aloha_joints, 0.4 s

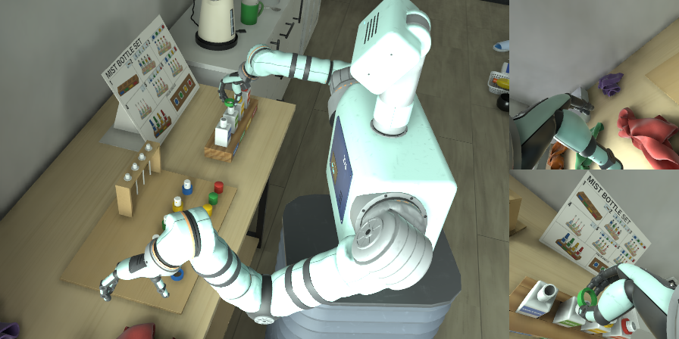R joints -29 58 29 106 66 -72 53, 289 -614 963, 0 1 -100, 80 -60 0, 25, tips 13 20 104, 20 58 105, 5 58 105. L joints 38 -10 16 125 61 -165 62, 454 214 1104, 0 0 -100, -100 0 0, 81, tips 13 10 103, 18 -89 104, 3 -89 105. Torso joints 346. Base. Camera 318 801 1926, -7 -75 -66, -100 2 7
[0.669, -0.170, 0.284, 2.177, 1.059, -2.874, 1.074, 1.00, 0.013, 0.010, 0.103, 0.018, -0.089, 0.104, 0.003, -0.089, 0.105, -0.500, 1.009, 0.504, 1.856, 1.147, -1.257, 0.923, 0.31, 0.013, 0.020, 0.104, 0.020, 0.058, 0.105, 0.005, 0.058, 0.105, 0.346, 0.000, 0.000, 0.000]

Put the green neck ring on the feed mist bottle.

[0.669, -0.170, 0.285, 2.177, 1.060, -2.875, 1.074, 1.00, 0.013, 0.010, 0.103, 0.018, -0.089, 0.104, 0.003, -0.089, 0.105, -0.481, 0.989, 0.487, 1.783, 1.105, -1.212, 0.887, 0.13, 0.014, 0.033, 0.101, 0.019, 0.051, 0.103, 0.005, 0.052, 0.103, 0.346, 0.000, 0.000, 0.000]
